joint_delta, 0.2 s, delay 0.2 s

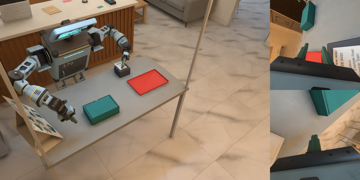R joints 135 47 -125 87 -59 45 45, 618 -258 961, 28 40 -87, 27 84 47, 0. L joints 129 131 -120 132 129 -47 -147, 297 386 956, 58 -67 -46, -50 15 -85, 45. Torso joints 430. Base. Camera 1570 -543 2178, -55 47 -70, 62 78 4

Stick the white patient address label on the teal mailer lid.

R498499501497501501498500 L500499500501499502502500 B446492604
